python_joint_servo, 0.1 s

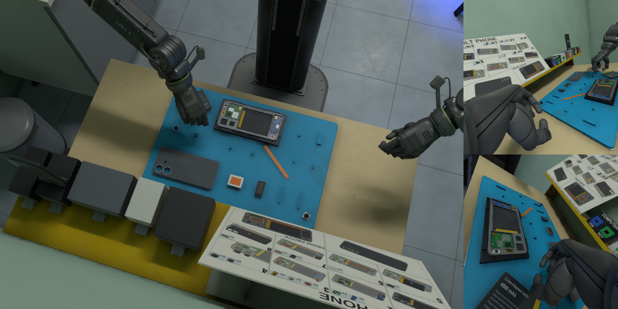R joints 97 56 -118 123 59 -38 39, 450 -130 52, -3 0 -100, 72 69 -2, 6, tips 14 26 91, 15 53 92, 5 36 62, -8 33 55, -17 33 50. L joints 99 95 -109 112 134 -40 -31, 433 323 145, -1 -50 -86, -86 44 -25, 5, tips 14 -27 91, 15 -52 91, 5 -37 62, -9 -34 55, -18 -33 50. Torso joints 765. Base. Camera 855 113 1068, -30 -12 -95, -28 96 -3
right.servo_j([1.693, 0.969, -2.054, 2.154, 1.023, -0.662, 0.681])
right.gripper.move(0.006)
right.move_thumb(0.014, 0.026, 0.091)
right.move_index(0.015, 0.053, 0.092)
right.move_middle(0.005, 0.036, 0.062)
right.move_ring(-0.008, 0.033, 0.055)
right.move_little(-0.017, 0.033, 0.050)
left.servo_j([1.723, 1.663, -1.898, 1.949, 2.346, -0.702, -0.537])
left.gripper.move(0.005)
left.move_thumb(0.014, -0.027, 0.091)
left.move_index(0.015, -0.052, 0.091)
left.move_middle(0.005, -0.037, 0.062)
left.move_ring(-0.009, -0.034, 0.055)
left.move_little(-0.018, -0.033, 0.050)
torso.move(0.765)
base.move(0.000, 0.000, 0.000)

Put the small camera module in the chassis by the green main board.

right.servo_j([1.604, 0.997, -1.952, 2.177, 0.763, -0.943, 1.198])
left.servo_j([1.723, 1.662, -1.897, 1.948, 2.345, -0.703, -0.536])
left.move_thumb(0.014, -0.027, 0.090)
left.move_ring(-0.009, -0.034, 0.056)
